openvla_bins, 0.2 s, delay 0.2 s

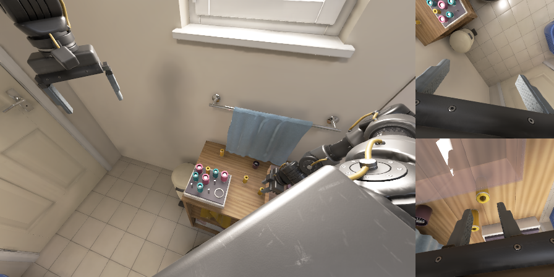R 294 252 801, -33 54 78, -31 72 -62, 41. L -297 -98 403, 0 65 76, -88 36 -31, 110. Base. Camera 866, 0 -65 -76

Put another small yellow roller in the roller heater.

128 128 128 128 128 128 95 128 128 128 128 128 128 255 128 128 128
